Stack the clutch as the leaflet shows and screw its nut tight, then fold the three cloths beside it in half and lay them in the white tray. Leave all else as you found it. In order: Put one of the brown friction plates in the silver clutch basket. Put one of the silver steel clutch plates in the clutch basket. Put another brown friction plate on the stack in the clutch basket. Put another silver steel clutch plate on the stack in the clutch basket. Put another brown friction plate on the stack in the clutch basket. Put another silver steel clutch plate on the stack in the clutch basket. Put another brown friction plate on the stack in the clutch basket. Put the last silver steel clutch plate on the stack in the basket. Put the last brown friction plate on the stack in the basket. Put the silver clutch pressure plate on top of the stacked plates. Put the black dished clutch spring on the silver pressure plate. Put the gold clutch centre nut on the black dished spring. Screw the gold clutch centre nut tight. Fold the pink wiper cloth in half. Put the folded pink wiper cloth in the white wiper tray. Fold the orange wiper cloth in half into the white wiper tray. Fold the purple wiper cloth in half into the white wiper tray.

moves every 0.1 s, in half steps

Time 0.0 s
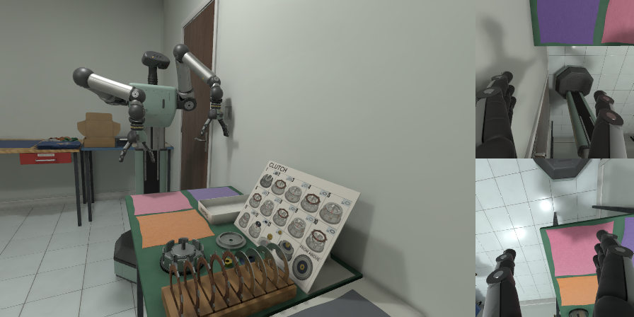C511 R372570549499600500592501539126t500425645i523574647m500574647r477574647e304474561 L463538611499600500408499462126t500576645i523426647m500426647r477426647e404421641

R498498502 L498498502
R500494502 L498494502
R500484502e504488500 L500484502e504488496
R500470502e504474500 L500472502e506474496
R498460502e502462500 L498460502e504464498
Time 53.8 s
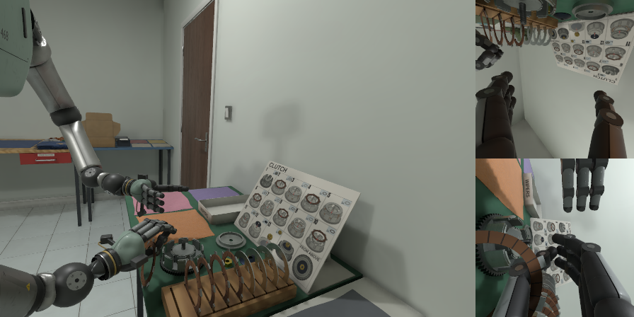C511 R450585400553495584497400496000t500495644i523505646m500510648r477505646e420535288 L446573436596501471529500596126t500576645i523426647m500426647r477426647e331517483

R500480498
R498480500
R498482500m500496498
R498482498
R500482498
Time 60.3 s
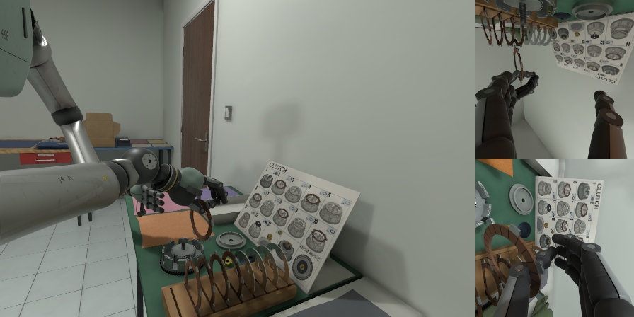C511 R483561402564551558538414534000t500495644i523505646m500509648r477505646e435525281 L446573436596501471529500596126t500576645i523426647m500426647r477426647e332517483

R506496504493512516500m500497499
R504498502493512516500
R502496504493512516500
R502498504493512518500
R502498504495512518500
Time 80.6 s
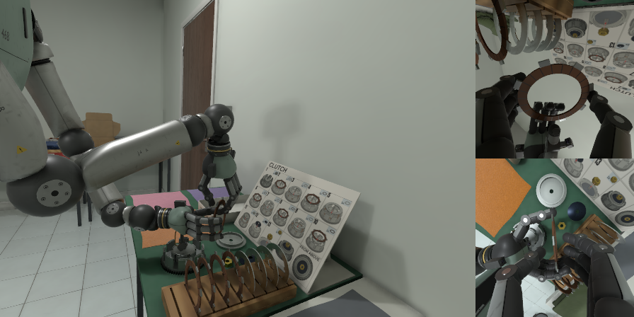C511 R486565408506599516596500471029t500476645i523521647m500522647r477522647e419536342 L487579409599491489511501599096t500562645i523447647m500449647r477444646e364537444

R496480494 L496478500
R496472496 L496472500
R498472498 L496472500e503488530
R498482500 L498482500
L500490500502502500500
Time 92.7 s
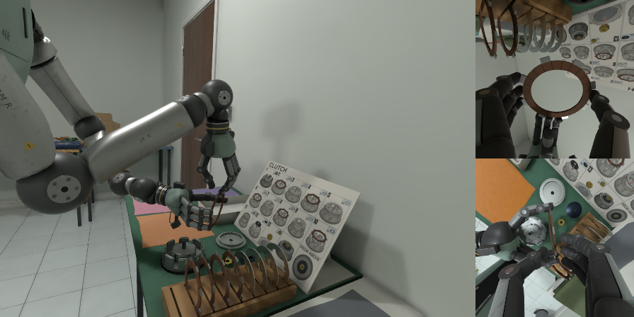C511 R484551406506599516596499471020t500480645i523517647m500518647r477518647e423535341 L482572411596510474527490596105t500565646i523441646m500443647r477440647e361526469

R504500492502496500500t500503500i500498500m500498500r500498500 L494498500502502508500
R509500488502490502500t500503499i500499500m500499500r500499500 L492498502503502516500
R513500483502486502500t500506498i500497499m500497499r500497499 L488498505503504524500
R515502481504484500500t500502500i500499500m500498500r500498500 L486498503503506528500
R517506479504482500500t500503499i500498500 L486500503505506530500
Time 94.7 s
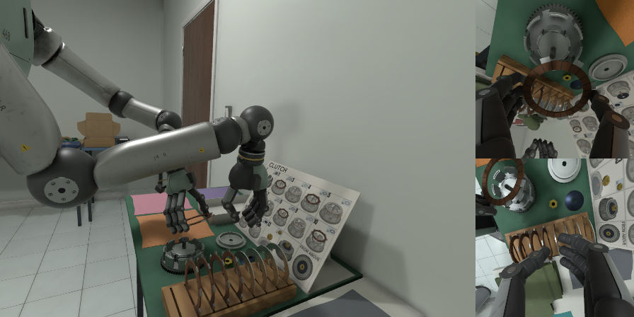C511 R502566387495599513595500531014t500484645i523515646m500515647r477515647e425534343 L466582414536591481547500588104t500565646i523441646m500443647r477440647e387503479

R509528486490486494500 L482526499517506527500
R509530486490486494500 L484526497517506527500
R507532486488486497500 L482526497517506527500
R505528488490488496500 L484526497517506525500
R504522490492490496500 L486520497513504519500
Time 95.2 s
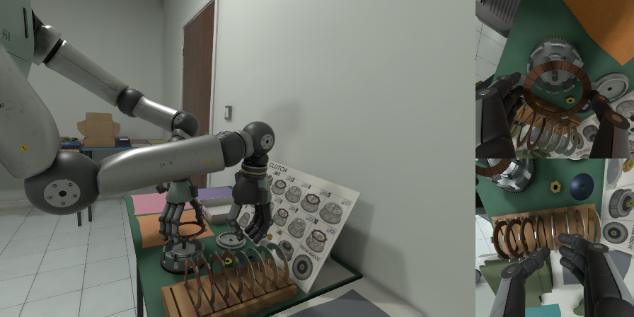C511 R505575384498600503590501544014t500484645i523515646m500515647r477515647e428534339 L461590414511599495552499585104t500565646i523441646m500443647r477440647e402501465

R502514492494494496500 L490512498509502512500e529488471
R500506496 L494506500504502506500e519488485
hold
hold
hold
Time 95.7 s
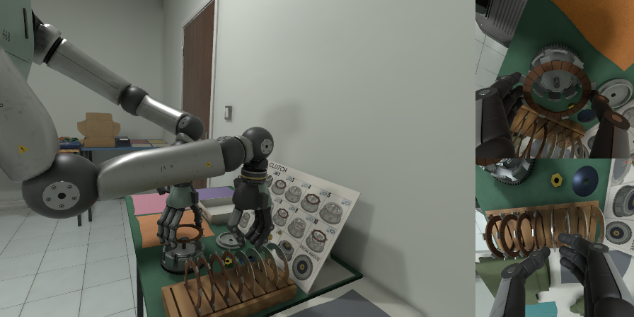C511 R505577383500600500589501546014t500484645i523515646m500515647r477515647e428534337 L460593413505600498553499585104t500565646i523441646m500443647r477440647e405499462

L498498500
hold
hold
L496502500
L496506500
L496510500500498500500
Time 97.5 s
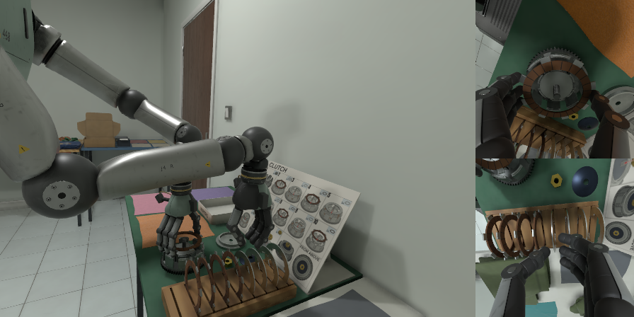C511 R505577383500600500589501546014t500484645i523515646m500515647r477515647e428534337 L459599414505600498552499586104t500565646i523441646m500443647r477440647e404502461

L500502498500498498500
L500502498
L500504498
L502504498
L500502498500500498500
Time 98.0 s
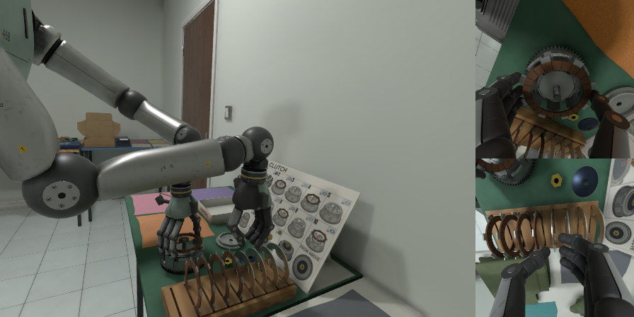C511 R505577383500600500589501546014t500484645i523515646m500515647r477515647e428534337 L460600413506600498551498586104t500565646i523441646m500443647r477440647e404503460

hold
hold
L498500500
hold
L498500500
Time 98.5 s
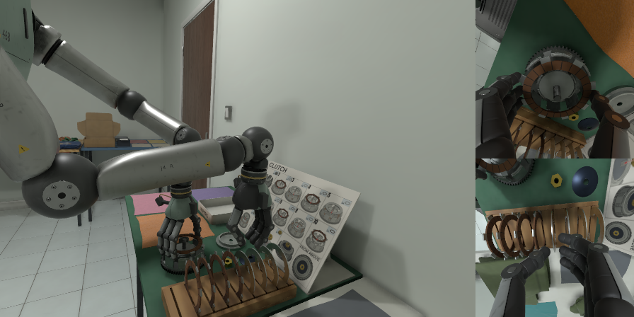C511 R505577383500600500589501546014t500484645i523515646m500515647r477515647e428534337 L460601413507600498551498586104t500565646i523441646m500443647r477440647e404503460

L498500500
hold
L498502498
hold
L498498500
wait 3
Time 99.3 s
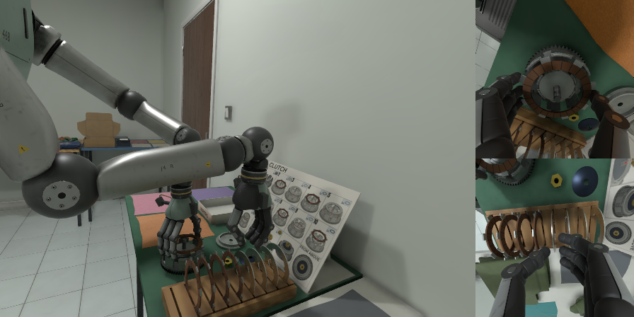C511 R505577383500600500589501546014t500484645i523515646m500515647r477515647e428534337 L460601413507600498551498586104t500565646i523441646m500443647r477441647e404503460

hold
hold
L496498500
L494498500
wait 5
Lt500498500i500502500m500501500r500502500
Lt500501500i500500501m500500501r500500501
Li500499500m500499500r500499500
Li500499500r500499500
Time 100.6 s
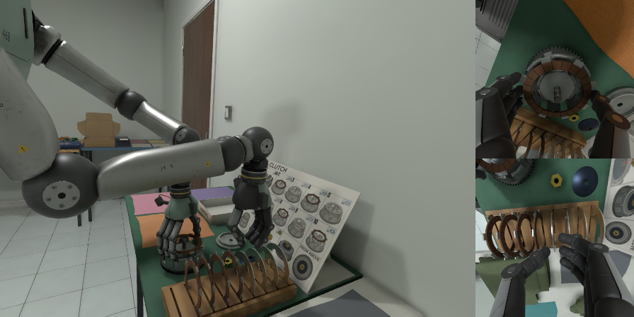C511 R505577383500600500589501546014t500484645i523515646m500515647r477515647e428534337 L460601413507600498551498586107t500567645i523440647m500443647r477440647e403503461

Lt500501501i500499500m500498500r500499500
Lt500501500i500498500m500498500r500498500
Lt500504500i500495500m500493500r500495500
Li500494500m500490500r500494500
Lt500501500r500496500
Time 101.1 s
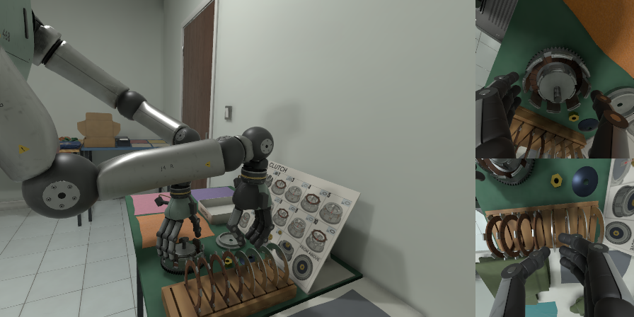C511 R505577383500600500589501546014t500484645i523515646m500515647r477515647e428534337 L460601414507600498551498586119t500571645i523434646m500434647r477434647e403503461

Lt500499500m500496500
hold
Lm500501500
hold
Lm500501500
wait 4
R496500500 L498476500t500504500i500496500m500496500r500496500
R496502498 L498452500t500507500i500495501m500493500r500494500
R496504498 L496432502500498498500i500494501r500494500
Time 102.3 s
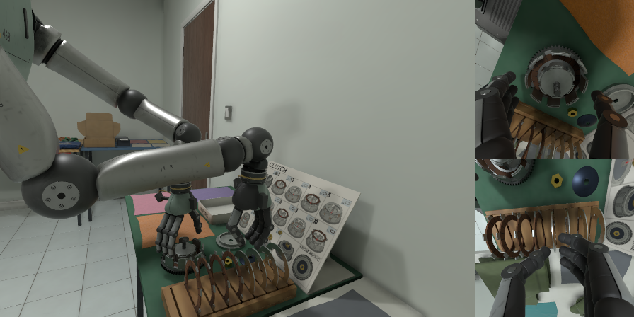C511 R505578383499600500589501546014t500484645i523515646m500515647r477515647e428534337 L460596413507600498551498586125t500573645i523429646m500429647r477429647e404502462

R496506498 L492424504498496494500i500497500e502458540
R494506500 L490434506491496484500e479462561
R496506500500498498500 L487454511485494475500e447488573
R496506500 L483468511483492471500e425508572
R496506500 L483474511483492471500e415522562
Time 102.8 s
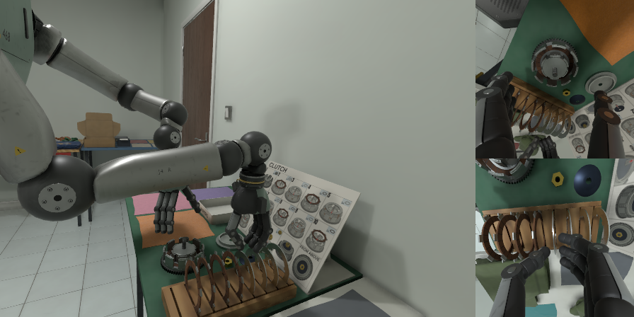C511 R505580382500600500588500547014t500484645i523515646m500515647r477515647e427535336 L458581415525596490546498589126t500576645i523427647m500426647r477426647e394496478

R498506500 L485480511483492471500
R498508498 L486484509482492469500
R500506498 L486484509482494469500
R498506498 L486484509484494469500
R498506498 L486486507484494469500
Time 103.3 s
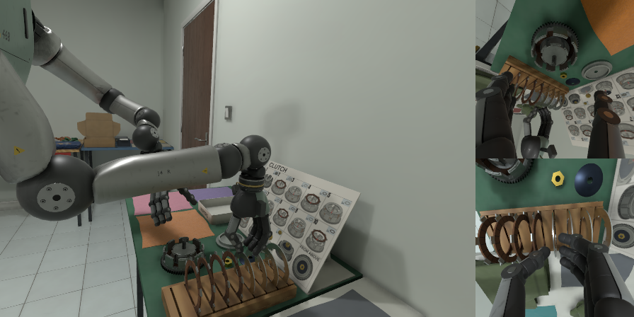C511 R505582383500600500588500547014t500484645i523515646m500515647r477515647e427535336 L455576418551583479539499592126t500576645i523426647m500426647r477426647e369501491

R498508498 L486486505484496469500
R498508498 L488486505486496467500
R498508498 L490486504486496465500
R500506498 L492488504486496465500
R500506498 L492488504486496467500
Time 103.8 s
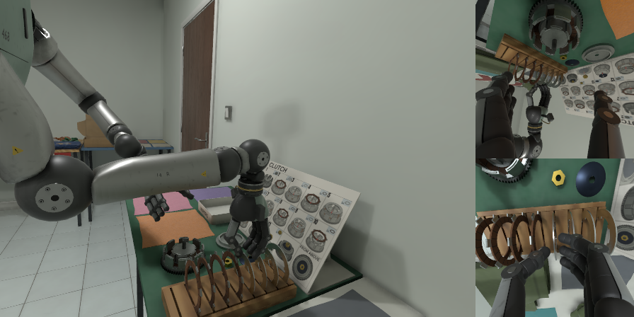C511 R504584383500600500588500547014t500484645i523515646m500515647r477515647e427535336 L452572420574561472535500594126t500576645i523426647m500426647r477426647e348504494

R500508498 L492490504486496467500
R498508498 L492490502488496465500
R498506498 L494492502488494467500
R498506498 L494494500488494467500
R500508496 L494496498488496465500
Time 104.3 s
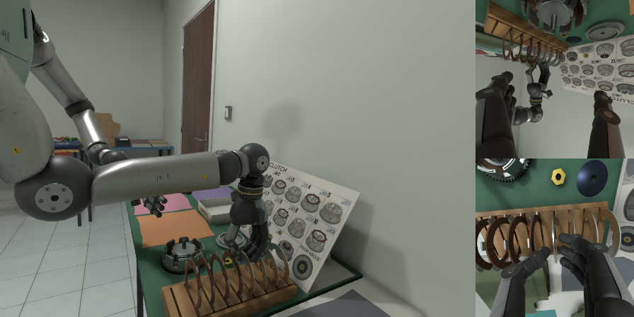C511 R504587383500600500588500547014t500484645i523515646m500515647r477515647e427535336 L451569421590532470532501595126t500576645i523426647m500426647r477426647e339511490

R500508496 L494498498490496466500
R498504498 L496500500493496476500
R498502498 L496500498495498484500
R498502498 L498500498498498490500
Rt500499500
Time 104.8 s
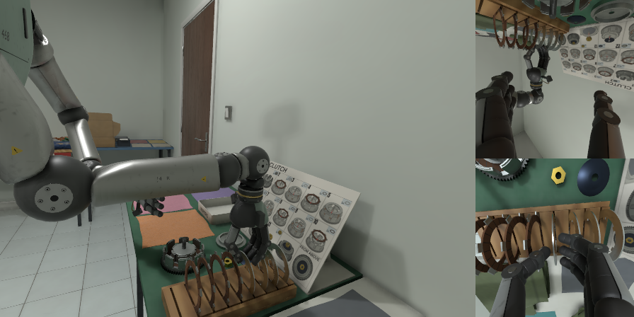C511 R505588383500600500588500547013t500484645i523515646m500515647r477515647e427535336 L450569421595511471529500596126t500576645i523426647m500426647r477426647e337517484

hold
hold
Rt500501500i500499500m500498500r500498500
Rt500505500i500496500m500494500r500495500 L498498498
hold
Rt500504500i500496500m500494500r500495500
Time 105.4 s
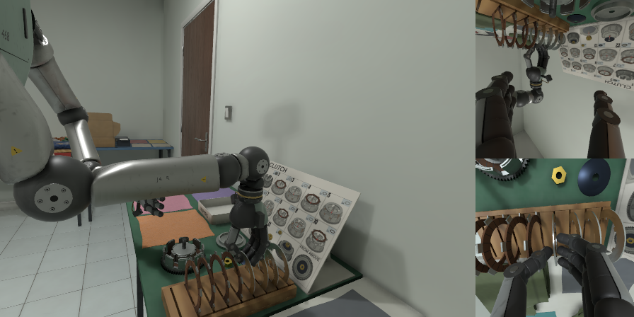C511 R504588383500600500588500547004t500488645i523512646m500510647r477511647e427535336 L450569421595510471529500596126t500576645i523426647m500426647r477426647e337517483

Rt500505500i500495500m500494500r500495500
Rt500505500m500495500r500495500
Ri500495500r500495500
Rt500501500i500498500m500498499r500499500
Rt500509496i500496499m500493497r500495498
Rt500518490i500493496m500489495r500491495
Rt500524485i500489494m500486493r500487493
Rt500523486r500488494
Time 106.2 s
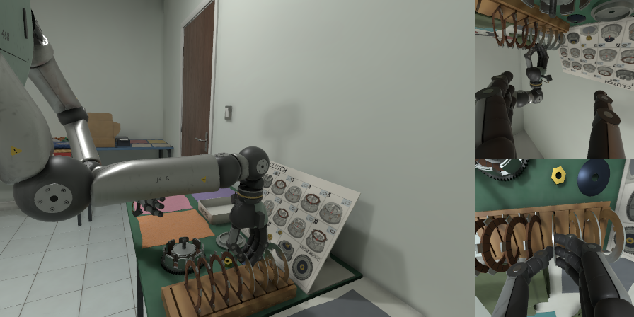C511 R504588383500600500588500547000t500492645i523507646m500506647r477506646e427535336 L450569421595510471529500596126t500576645i523426647m500426647r477426647e337517483

Ri500489495m500485493r500487494
Rt500522487
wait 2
R498496498t500519490i500491496m500487494r500489495
R498494498t500516492i500493497m500489495r500491496
R498490498t500515493i500494498m500490496r500492497
R498484498t500514493
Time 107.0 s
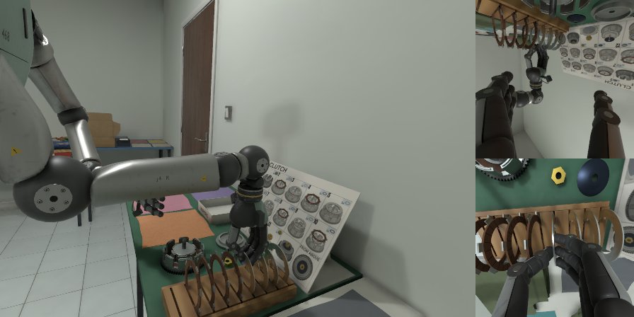C511 R504587383500600500588500547000t500492645i523507646m500506647r477506646e427535336 L450569421595510471529500596126t500576645i523426647m500426647r477426647e337517483

R500480498t500513494i500495498m500491496r500493497
R500476498t500512494
R498472498
R498474498t500511495i500495498m500492497r500494497
R500482498
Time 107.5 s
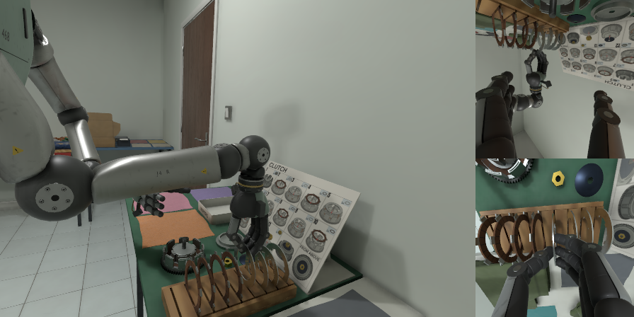C511 R504581382500600500588500547000t500492645i523507646m500506647r477506646e427535336 L450569421595510471529500596126t500576645i523426647m500426647r477426647e337517483

hold
Rr500494498
R498500500
R498496500i500495498
R498482500
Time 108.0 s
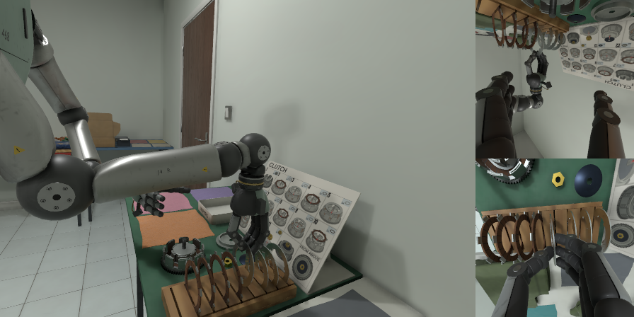C511 R504581383500600500588500547000t500492645i523507646m500506647r477506647e427535336 L450569421595510471529500596126t500576645i523426647m500426647r477426647e337517483

R498466502502502500500
R491454512
R483448527
R480450537
R476456541
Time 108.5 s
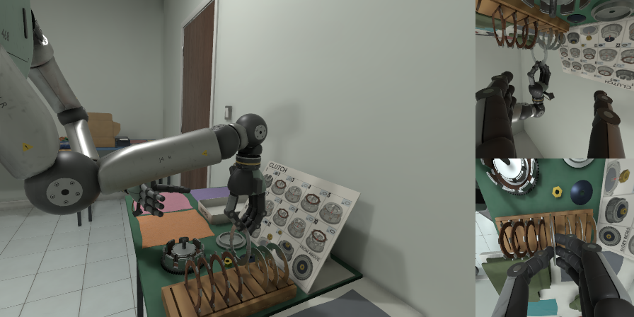C511 R502569388500600501589499546000t500492645i523507646m500506647r477506647e428534340 L450569421595510471529500596126t500576645i523426647m500426647r477426647e337517483

R474462543
R472466547
R470472548502506502500
R470478544502512502500
R474486535504518500500
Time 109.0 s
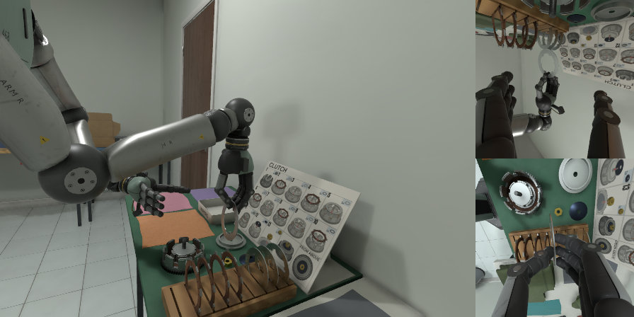C511 R494561401500600501591500542000t500492645i523507646m500506647r477506647e428532345 L450569421595510471529500596126t500576645i523426647m500426647r477426647e337517483

R477490523506522500500
R481494513506526502500
R484494509506526502500
R486496507506526500500
R488496505506524500500
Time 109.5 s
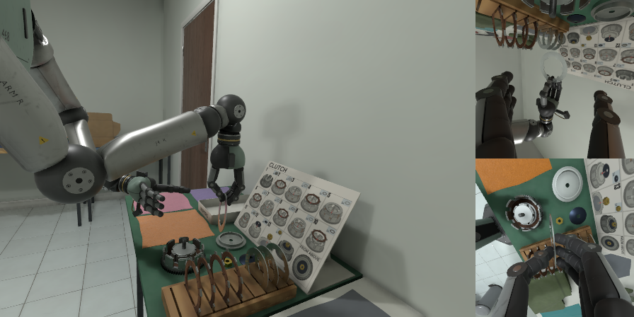C511 R489559407500600507598498519000t500492645i523507646m500506647r477506647e426532346 L450569421595510471529500596126t500576645i523426647m500426647r477426647e337517483

R488496503506524502500
R490496502506526500500
R490498500506526500500
R490498498506526500500
R490498498506526500500
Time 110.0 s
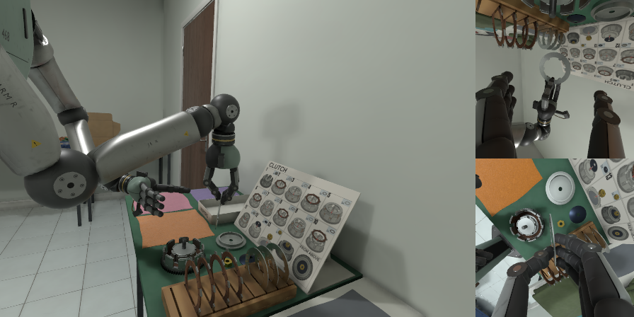C511 R486559408502599512600498495000t500492645i523507646m500506647r477506647e423534344 L450569422595510471529500596126t500576645i523426647m500426647r477426647e337517483

R492498496506524502500
R492498496506524502500
R492498496506524500500
R494498494504520500500
R496496496504512500500
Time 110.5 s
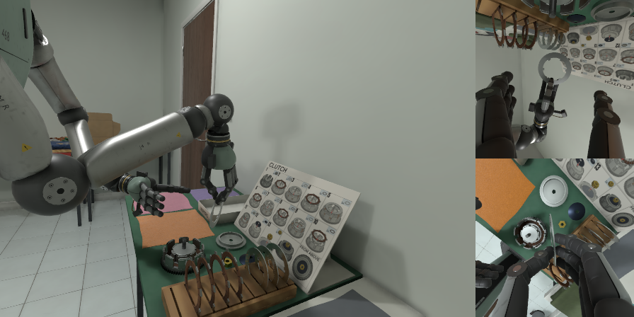C511 R485559408505599516596500473000t500492645i523507646m500506647r477506647e421536341 L450569422595510471529500596126t500576645i523426647m500426647r477426647e337517483

R498498496502506500500
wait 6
R500498496
hold
hold
hold
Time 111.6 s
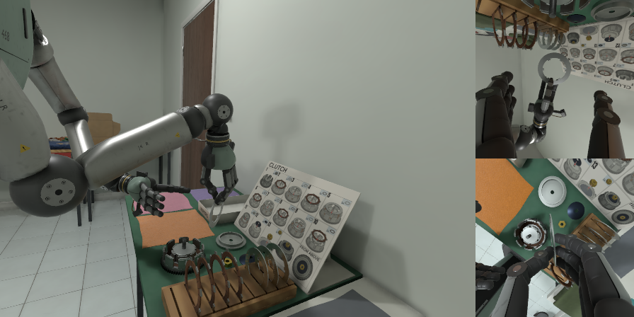C511 R485559407505598517595500470000t500492645i523507646m500506647r477506647e421536341 L450569421595510471529500596126t500576645i523426647m500426647r477426647e337517483

Rt500510496 L518498491500500502500e522500501
L539498486500502504500
L559500481500502504500
L569502477500502506500
L571502473
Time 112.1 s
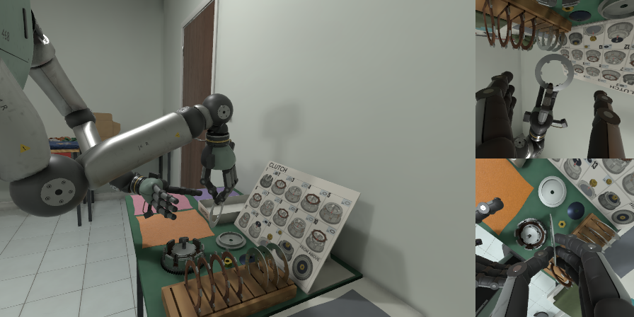C511 R485559407505598517595500470000t500491645i523507646m500506647r477506647e421536341 L462570418594513470530501595126t500576645i523426647m500426647r477426647e346519481

L571502475500500504500
L571504475
L569504475
L551506479
L533504488
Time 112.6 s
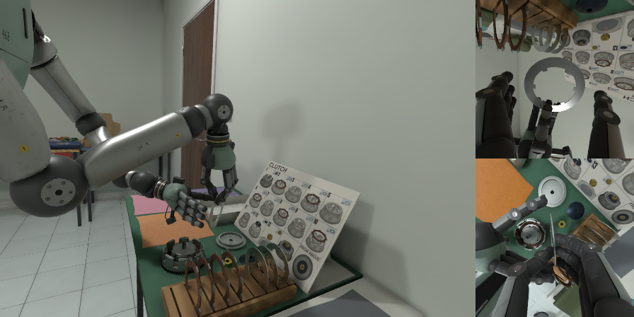C511 R485559407505598517595500470000t500491645i523507646m500506647r477506647e421536341 L481571412594515470530502595126t500576645i523426647m500426647r477426647e360524473

L514502493
L502498496
hold
hold
hold
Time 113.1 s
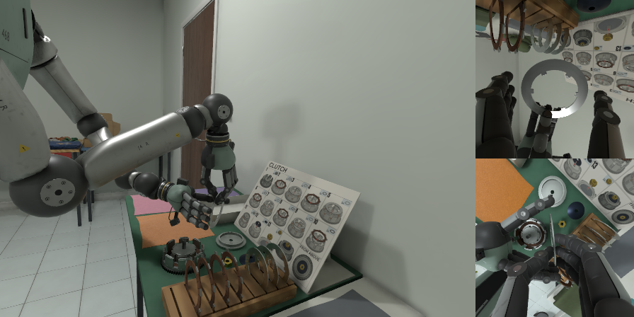C511 R485559407505598517595500470000t500491645i523507646m500506647r477506647e421536341 L483572411594515470530502595126t500576645i523426647m500426647r477426647e362524472

L498500498500500498500t500496500i500504500m500504500r500503500
L496500498500500496500t500493500i500507500m500507500r500507500
L496500498498500496500t500490500i500510500m500510500r500510500
L498500496498498496500t500490499i500510500m500510500r500511500
Lt500491499i500511500m500510500r500511500
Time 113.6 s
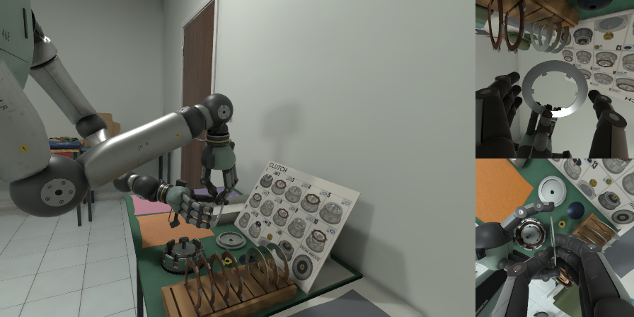C511 R485559407505598517595500470000t500491645i523507646m500506647r477506647e421536341 L482572411595512470529502596109t500565646i523438647m500438647r477438647e361525471

L498498498t500493499i500510499m500510499r500510499
Lt500494500i500504500m500503500r500504500
R498498498 Lt500506500i500504500m500498500r500504500
Lt500501501i500500501m500502501r500500501
Lt500497502i500503501m500505501r500502501
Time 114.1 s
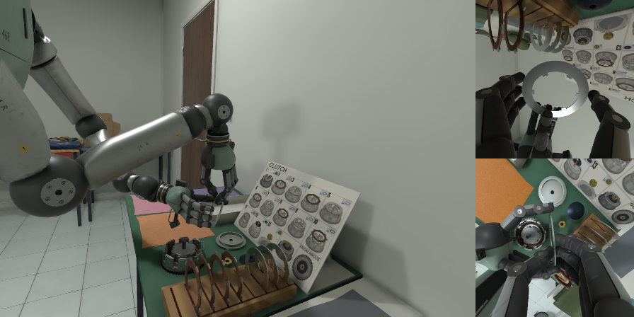C511 R485559407505598517595500470000t500491645i523507647m500506647r477506647e421536341 L482572411595512471529502596107t500565645i523445647m500440647r477444647e361525471

Lt500494501r500503500
Lt500492501i500505500m500506500r500505500
Lm500506500
Lm500506500r500504500
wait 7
Rt500505498i500497499m500496499r500497499
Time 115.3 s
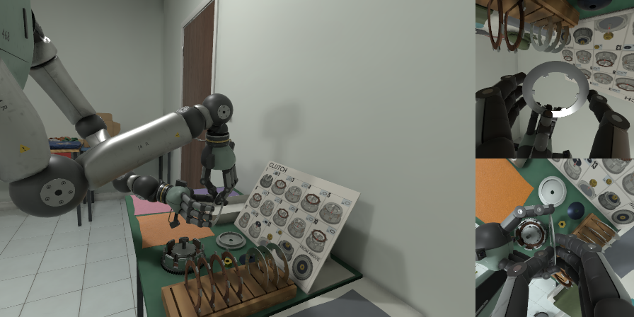C511 R485559407505598517595500470000t500491645i523508647m500507648r477506647e421536341 L482572411595512471529502596102t500563646i523447647m500443646r477447647e361525471

Rt500499500i500499500m500499500r500499500
Ri500501500m500501500r500501500
hold
Rt500500499i500501500m500501500r500502500
Rt500499500i500502500m500502500
Rt500495500i500505500m500505500r500505500
Rt500491500i500508500m500509499r500509500
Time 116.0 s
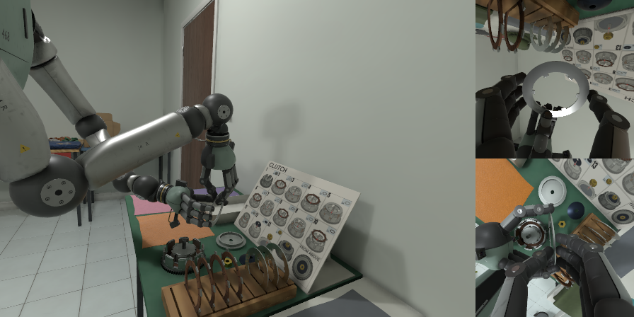C511 R485559407505598517595500470003t500488645i523510647m500509648r477508647e421536341 L482572411595512471529502596102t500563646i523448647m500443646r477447647e361525471

hold
Rt500495500
hold
hold
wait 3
R498494498
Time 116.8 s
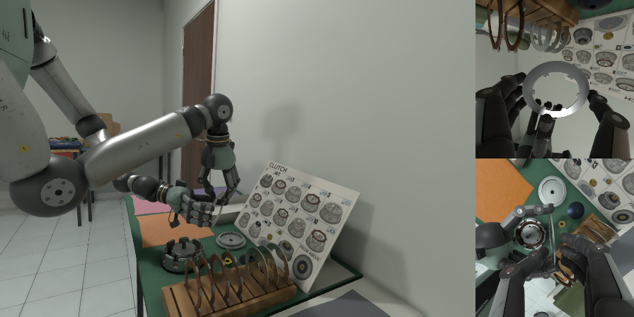C511 R485559407505598517595500470018t500481645i523517647m500517647r477516647e421536341 L482572411595512471529502596102t500563646i523448647m500443646r477447647e361525471

R498488496
R498482494
R498476494
R498472494
R498478494
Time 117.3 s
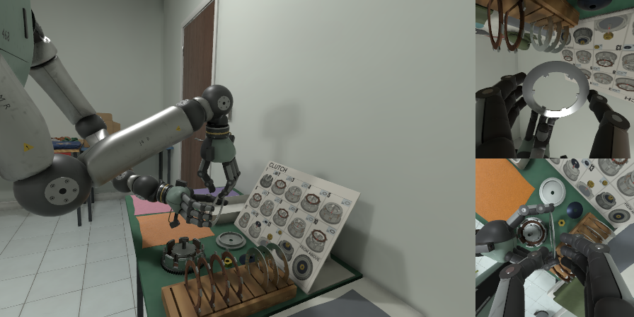C511 R484553406506598517595500470018t500481645i523517647m500517647r477516647e422535341 L482572411595512471529502596102t500563646i523448647m500443646r477447647e361525471

hold
R498496498
hold
hold
hold
R502500490502496500500t500503500i500497500m500498500r500498500 L494498498504502506500
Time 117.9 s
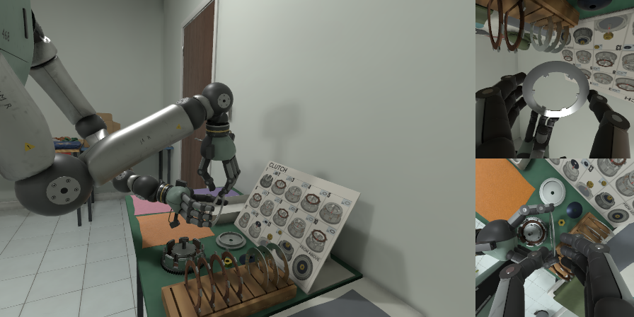C511 R484553406505598517596500471018t500481645i523517647m500517647r477516647e423535341 L482572411595513470530502596102t500563646i523448647m500443646r477447647e361525471

R507502482502490500500t500504499i500498499m500498499r500497499 L490498500507504514500
R511504475502486500500t500502500i500498500m500498500r500498500 L488498503507504522500
R511506469502482500500 L484500503509504528500
R510508467502480500500m500499500 L484498501511506529500
R511510469502482500500 L484500501511506529500e518462535
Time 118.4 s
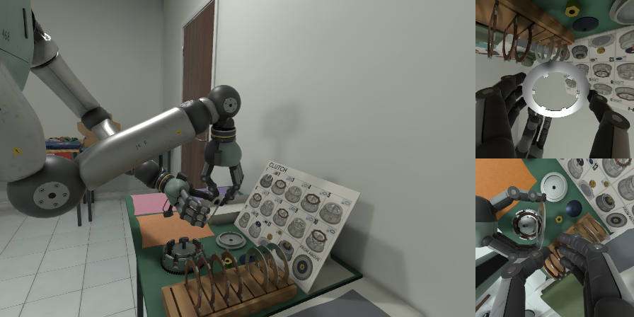C511 R488555399502598520599501486014t500484645i523515647m500515647r477514647e420536340 L479573412588536469533501594102t500563646i523448647m500443646r477447647e361518479

R511510469502482500500 L484502503511506529500
R511510469502482500500 L484506501511506529500
R511510469502482498500 L484504501511504529500
R509512470500480498500 L482504501513504527500
R507514470500480500500 L482506501513504527500
